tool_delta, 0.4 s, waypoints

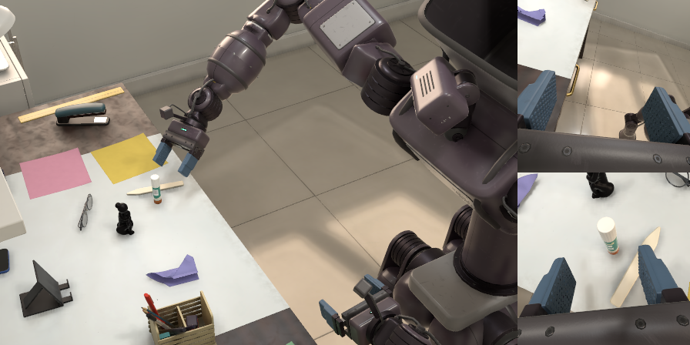R -219 1114 1372, -46 56 -69, -82 3 57, 69. L 164 1064 907, -47 22 85, 86 -11 51, 94. Camera 1198, 0 64 77, 100 1 0

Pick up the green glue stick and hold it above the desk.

R493513499502507497500 L501500500500500500500
